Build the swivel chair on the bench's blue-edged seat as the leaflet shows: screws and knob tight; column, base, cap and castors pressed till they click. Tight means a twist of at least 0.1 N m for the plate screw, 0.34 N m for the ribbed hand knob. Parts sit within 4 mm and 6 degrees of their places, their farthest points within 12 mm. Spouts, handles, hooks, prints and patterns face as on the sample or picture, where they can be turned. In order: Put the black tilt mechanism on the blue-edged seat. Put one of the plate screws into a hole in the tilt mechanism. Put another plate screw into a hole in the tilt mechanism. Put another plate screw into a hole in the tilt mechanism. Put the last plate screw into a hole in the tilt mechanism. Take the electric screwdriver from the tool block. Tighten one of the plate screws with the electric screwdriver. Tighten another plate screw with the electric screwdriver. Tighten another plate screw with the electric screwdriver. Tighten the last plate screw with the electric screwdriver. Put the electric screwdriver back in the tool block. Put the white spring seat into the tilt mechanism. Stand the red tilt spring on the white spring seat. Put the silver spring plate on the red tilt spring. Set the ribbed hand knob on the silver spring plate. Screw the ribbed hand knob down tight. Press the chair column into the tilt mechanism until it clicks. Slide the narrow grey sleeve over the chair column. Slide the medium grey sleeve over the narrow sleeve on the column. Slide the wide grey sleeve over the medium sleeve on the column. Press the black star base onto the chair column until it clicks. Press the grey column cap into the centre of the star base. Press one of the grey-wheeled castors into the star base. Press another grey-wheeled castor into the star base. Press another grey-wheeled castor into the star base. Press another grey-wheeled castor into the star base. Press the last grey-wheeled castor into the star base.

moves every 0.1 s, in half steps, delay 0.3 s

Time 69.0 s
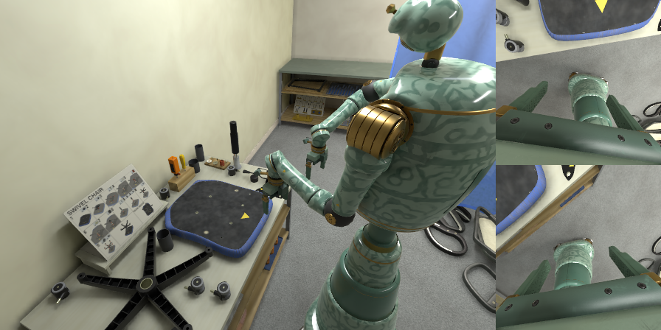C535 R576704517500600500571500571110e633610539 L523700457500600499570500571110e568655402

hold
R510506506491516505500 L498498497508506493500
R522516515479540515500 L497498490519514482500
R533522520469556523500 L497496490519514482500
R536524523468562524500 L500496496510508489500
R538522522467564522500
R535520521465564520500
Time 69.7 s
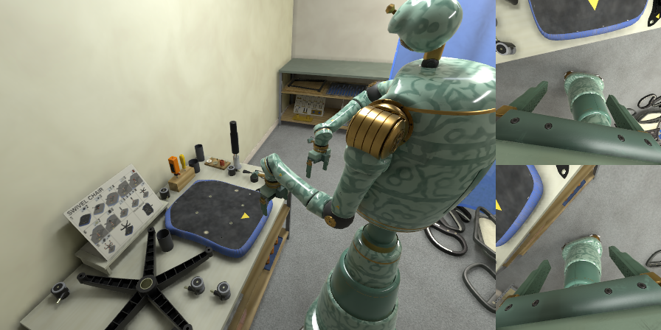C535 R578706519493599490582512556110e639612541 L522700456509599508574488566110e567655400

R535518521467566519500
R534518519466566517500
R535518516467568515500
R532516516467568515500
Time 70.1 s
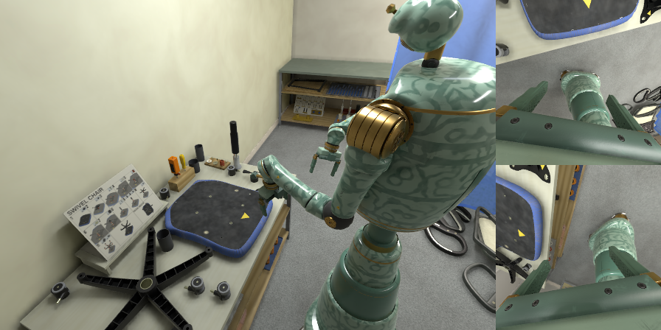C535 R586711524469592475594533507110e660618540 L522700456512599510575485564110e566655399

R530516515469568514500
R529516513468570512500
R527514510466572509500
R524514509466572509500
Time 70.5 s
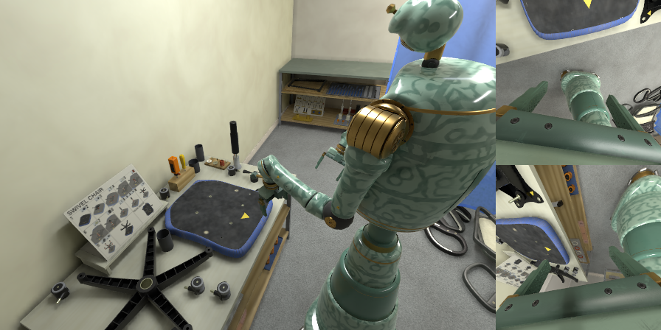C535 R593714528447581475580538453110e676623535 L522700455511599510575485564110e566655399

R522514510467570508500
R522514510466570506500
R520514511464570505500
R520514511462572506500
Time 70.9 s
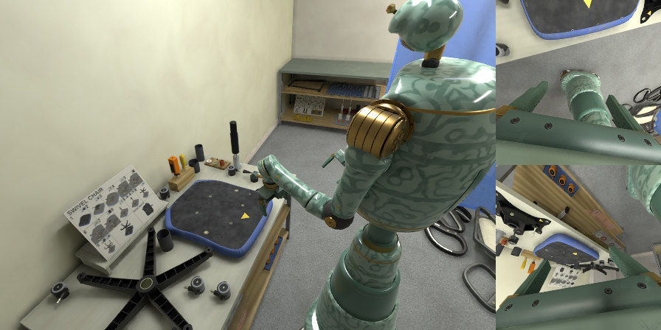C535 R598718530432572488541524412110e686627528 L522700455511599510575485564110e566655399

R519514509462572506500
R519514509461570504500
R519514512461570504500
R516514511460570503500
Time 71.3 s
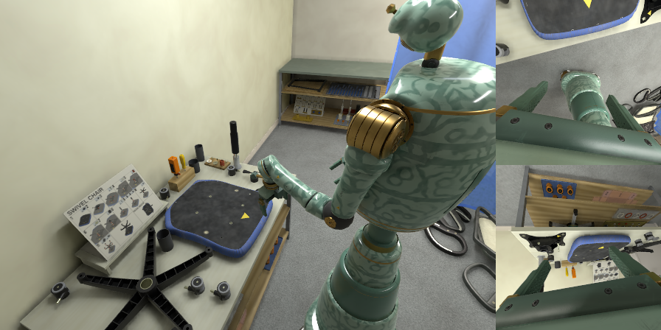C535 R603721533428569506489497401110e690628525 L522700455511599510575485564110e566655399

R516512511459570501500
R514510512461570500500
R513510511461570500500
R512508509461570500500
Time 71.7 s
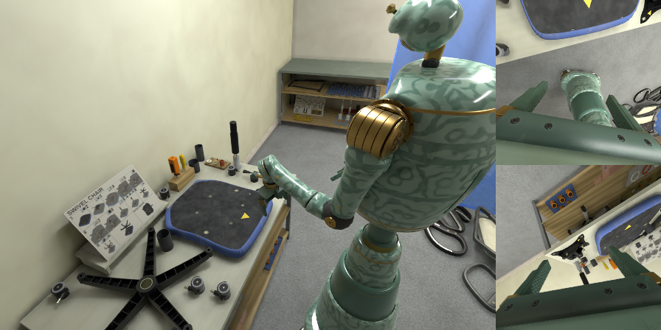C535 R607724535434572522442469424110e690629523 L522700455511599510575485564110e566655399

R515508510461570497500
R513506511461570497500
R512504509463570496500
R514504508463570496500
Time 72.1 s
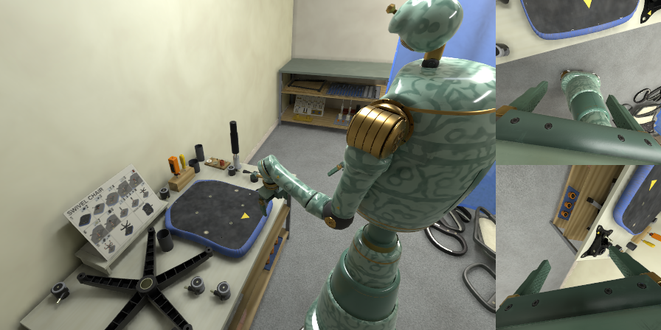C535 R610726538448580531415455474110e689630523 L522700455511599510575485564110e566655399

R513502506464570493500
R513500506464572493500
R512498505466572494500
R514498504468572493500
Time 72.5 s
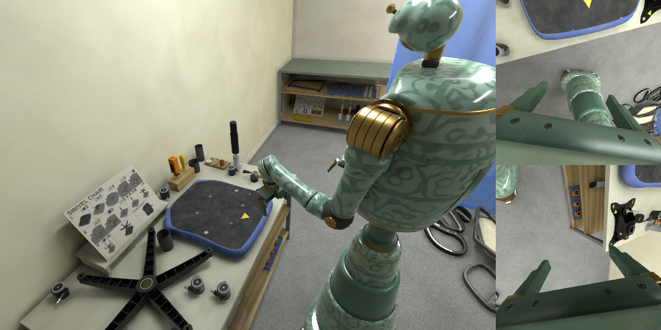C535 R613727540467590529415458533110e687631523 L522700455511599510575485564110e566655399

R513496502470572492500
R513494502469572490500
R514492501471572489500
R512490500472572488500
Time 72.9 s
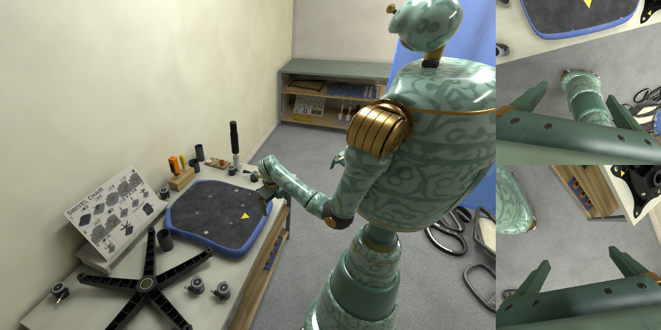C535 R615727541485597519445476580110e684632524 L522700455511599510575485564110e566655399

R509492499481554491500
R504496500491526496500
hold
hold
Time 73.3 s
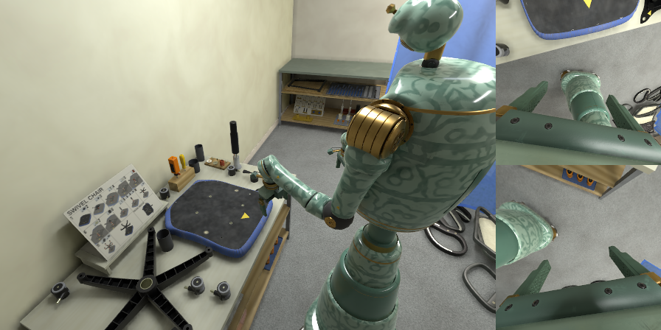C535 R618725542499600502492498600110e680633524 L522700455511599510575485564110e566655399

hold
B500499502
B500495506
B501490512
B502485519
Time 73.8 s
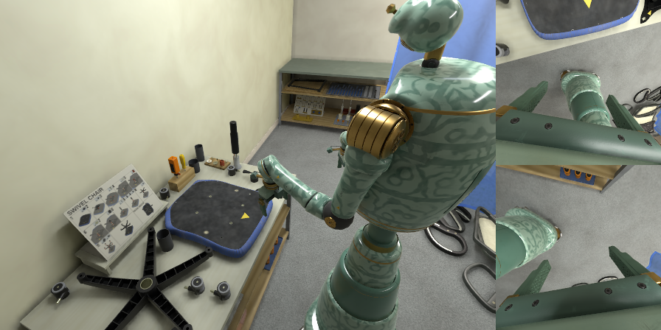C535 R618725541500600500498500600110e679634524 L522700455511599510575485564110e566655399

B502481525
B502476531
B503472536
B504468542
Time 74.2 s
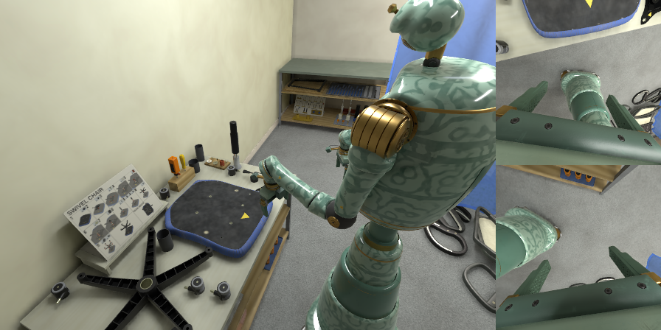C535 R617725544500600501494499600110e678634529 L524700455511599510573485567110e570655400

B504463547
B505459552
B505457555
B506454559
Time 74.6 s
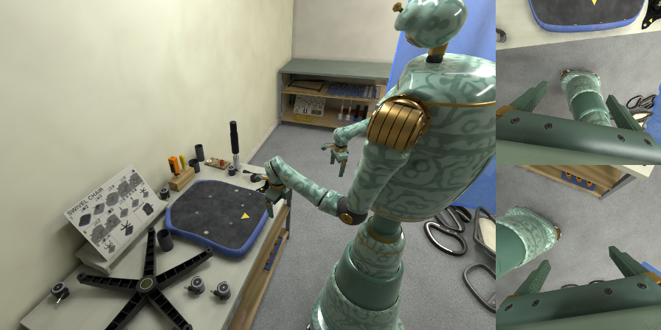C535 R612725552500600501484499599110e674634544 L528700454510599511565485574110e580655404

R499500498 B506451563
B507449566
B507448567
B508446570
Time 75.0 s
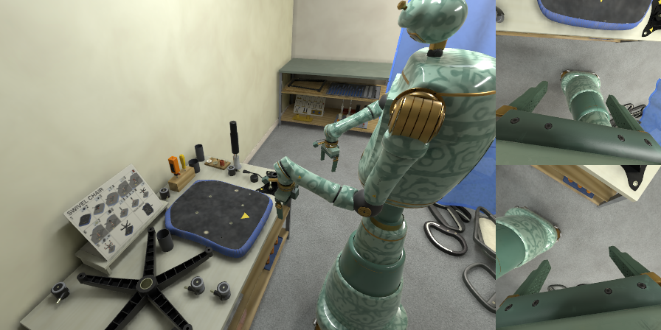C535 R602725564500600500468499595110e665634566 L536700453508599513553485584110e595655413

B508446571
B508445571
B507445570
B507446570
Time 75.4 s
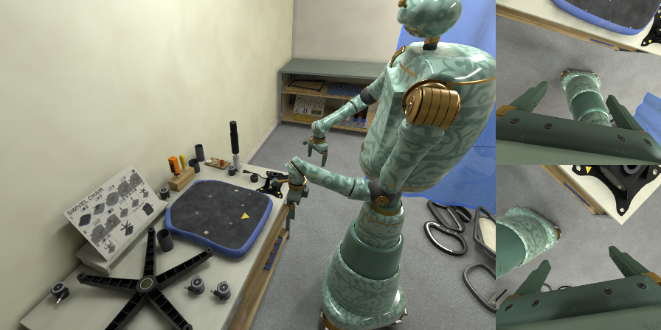C535 R588725576500600500450499586110e649634590 L545700454505599514535485593110e611655426

B507447570
B507448567
B507449565
B506452562
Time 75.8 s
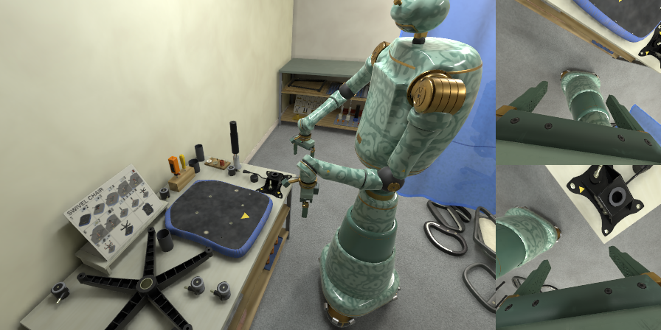C535 R570725585499600500433500574110e627634612 L554700457502599515514485598110e624655444

B506455559
B505457555
B505460551
B504464546
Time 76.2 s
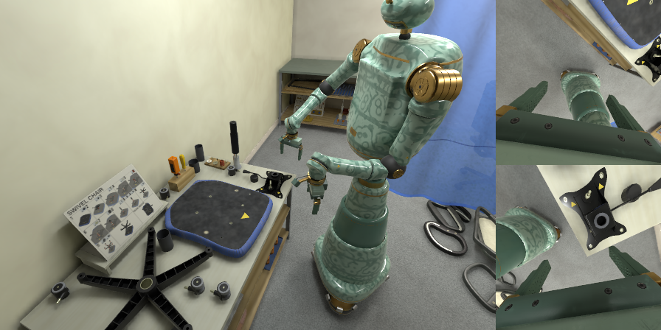C535 R553725590500600500420500559110e604634628 L562700462499599515495485599110e633655462

B504468541
B503472535
B502477530
B502482524
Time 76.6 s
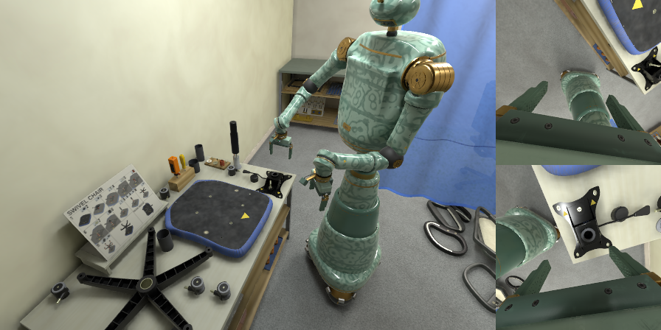C535 R539725592500600500411500546110e583634636 L567700466497599515480485597110e638655477

B501486518
B501491512
hold
hold
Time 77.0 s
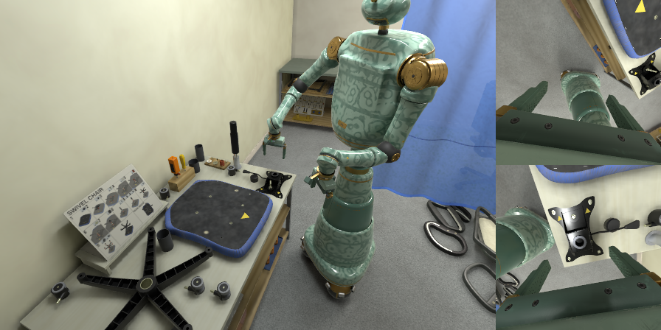C535 R530725592500600500407500538110e570634640 L570700469496599514471485595110e639655487

hold
hold
hold
hold
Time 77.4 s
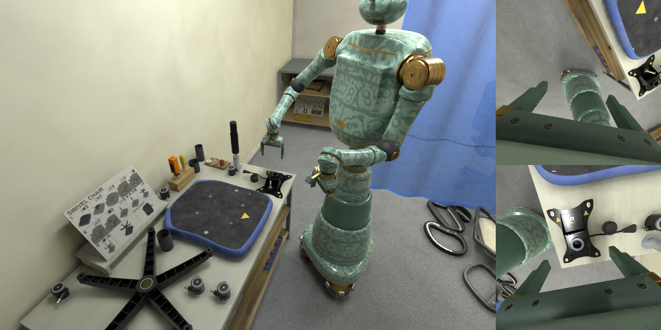C535 R528725591500600500407500536110e567634641 L571700470495599514469485594110e640655489

R500506500e500508500 L500506500e500506500
R502520499e500522500 L502520499e500522500
R502536499e500538500 L502538499e500538500
R500550500e499546498 L500550500e502544499
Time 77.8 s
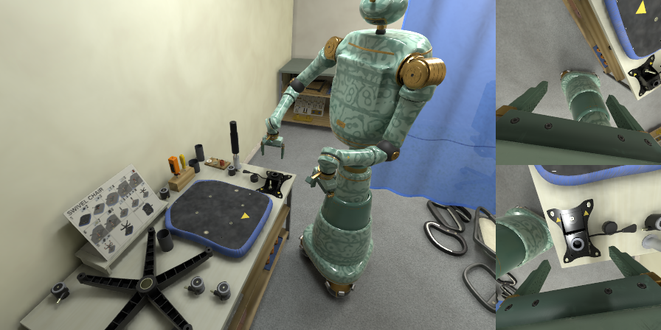C535 R528725591499600500407500536110e567634641 L571700470495599514469485594110e640655489

R500554500e500548496 L500554500e502544496
R500546500e499544498 L500546500e501542497
R503540501e499542503 L500540500e500542500
R501540502e499542503 L501540502e498542501
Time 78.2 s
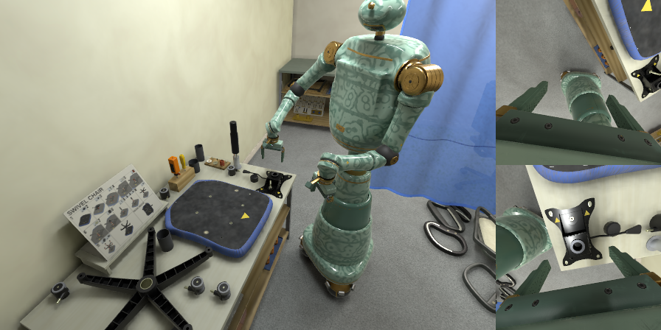C535 R528732591500600500407500536110e567641640 L571707470495599514469485594110e640662489

R500540500e498542501 L501540502e498542501
R500534500e498540504 L500534500e497542502
R500522500e496532509 L499522498e494538506
R500508500
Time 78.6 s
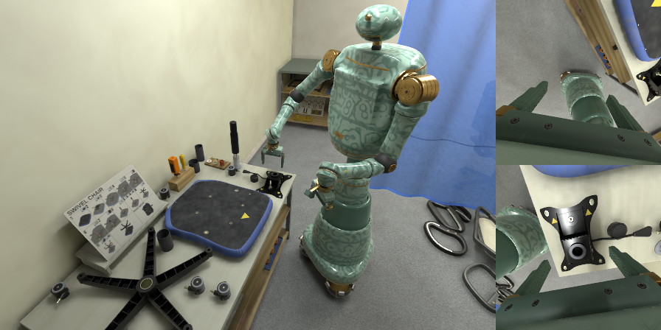C535 R528742591499600500407500536110e567650640 L571717470495599514469485594110e640671488

hold
hold
hold
hold
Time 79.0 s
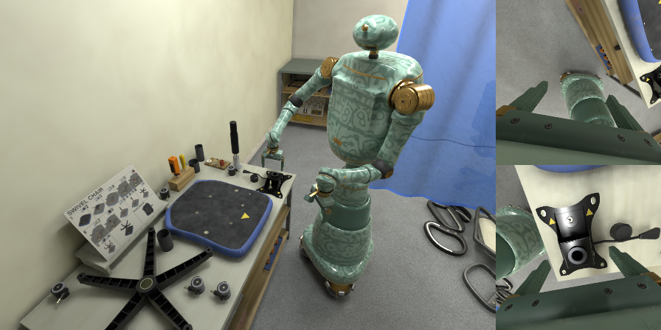C535 R528747591500600500407500536110e566656642 L571722469495599514469485594110e639679489

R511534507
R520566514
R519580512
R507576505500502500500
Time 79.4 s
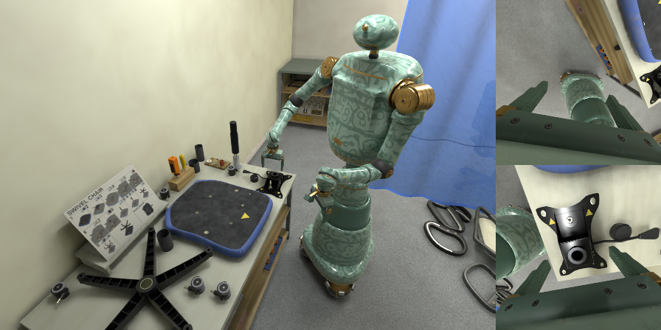C535 R528747591499600500407499536110e566656641 L571722470495599514469485594110e639678489

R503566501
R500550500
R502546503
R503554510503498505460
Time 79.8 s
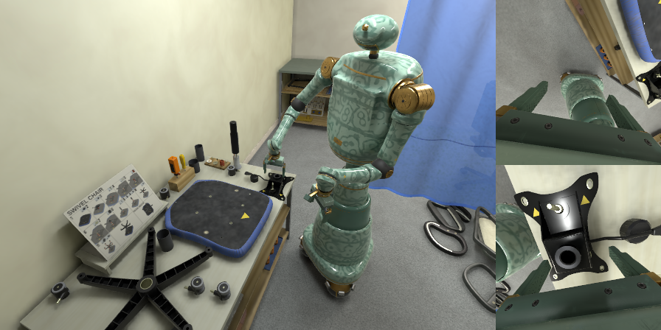C535 R531762593500600500407500537110e569662635 L571722470495599514469485594110e639678489

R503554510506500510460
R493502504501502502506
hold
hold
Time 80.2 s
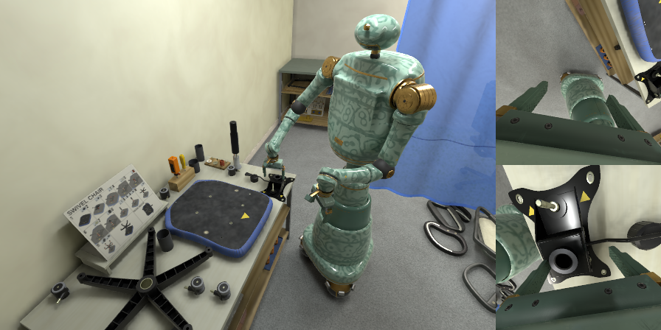C535 R531765592507600496407508536104e568663630 L572722469495599514469485594110e639678489

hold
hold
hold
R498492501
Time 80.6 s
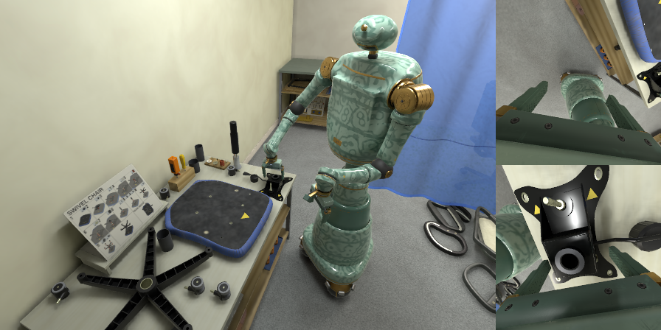C535 R530766592508600496408509537110e567664630 L571722470495599514469485594110e639678489

R503460501503498505500
R505426504503498510500
R505414504504500511500
R502418503505500509500
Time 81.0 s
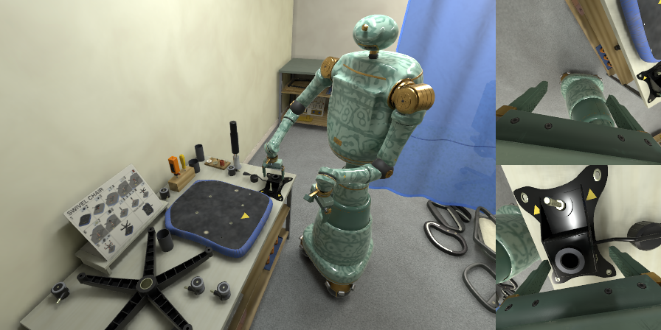C535 R530765592506600497407507537110e568663631 L571722470495599514469485594110e639678489

R500448500503500505500
hold
hold
hold
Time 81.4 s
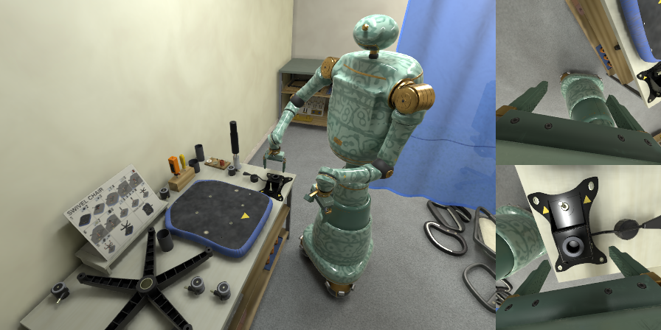C535 R531749593499600500407499536110e568656643 L571722470495599514469485594110e639678489

R502526480501500497500
R505556460500502496500
R504576467
R502580487
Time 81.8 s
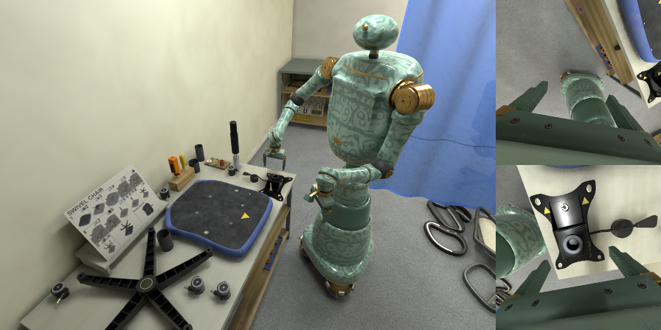C535 R531747592498600500407498536110e568655644 L571722470495599514469485594110e639678489

R502572499
R501556502
R501542502
R500528500
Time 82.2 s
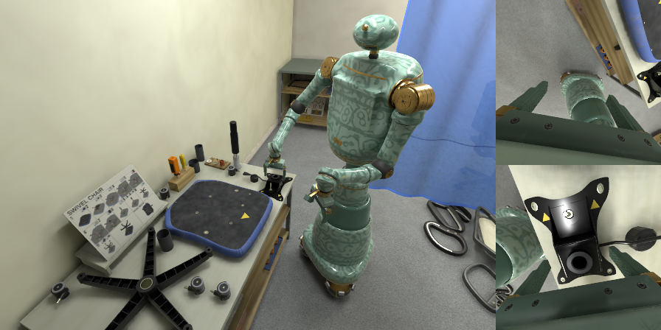C535 R532763587500600500407500537110e569663632 L571722469495599514469485594110e639678489

R500514500
hold
R500500500
R500500500500500500460
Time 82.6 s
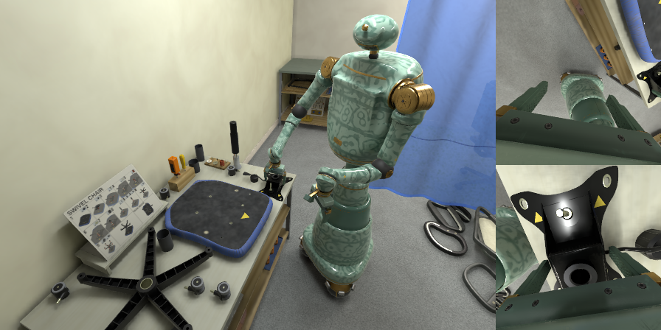C535 R532771587500600500407500537110e569667625 L571722469495599514469485594110e639678489

R500500500500500500460
R500500500500500500460
R500500500500500500460
R500496500500500500490
R500484500500500500490
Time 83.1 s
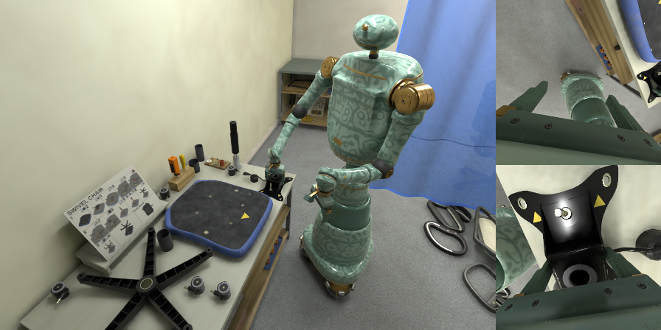C535 R532772587500600500407500537085e569667624 L571722470495599514469485594110e639678489

R500468500500500500490
R499446498
R499424498
R499410498
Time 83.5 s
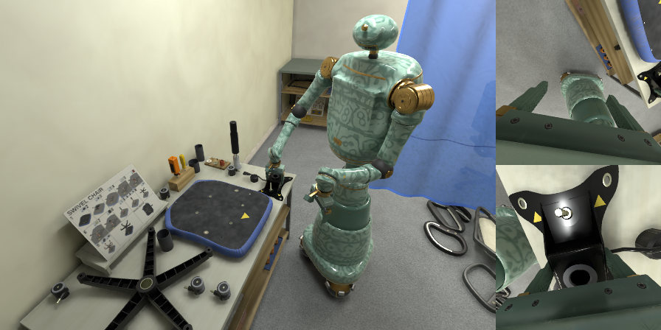C535 R532770587500600500407500537086e569667625 L571722470495599514469485594110e639678489

R500412500
R502442499
hold
hold
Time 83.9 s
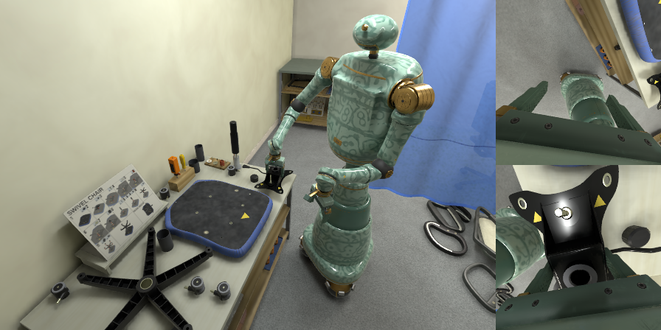C535 R532755587500600500407500537086e569662635 L571722470495599514469485594110e639678489

hold
R471462482502488503500
R445430465502478508500
R430416455501474509500
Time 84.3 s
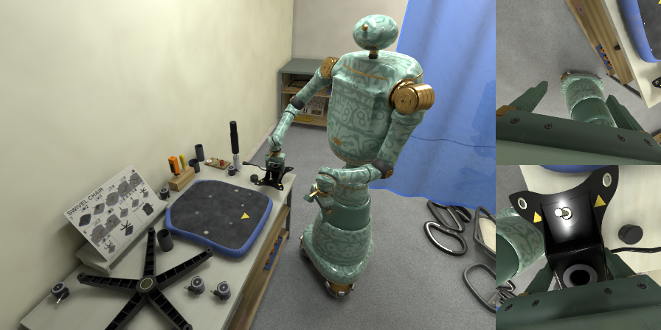C535 R532751587500600500407500537086e568659638 L571722470495599514469485594110e639678489

R435420457502474508500
R438418458503474510500
R437416456502474511500
R440416457501474509500
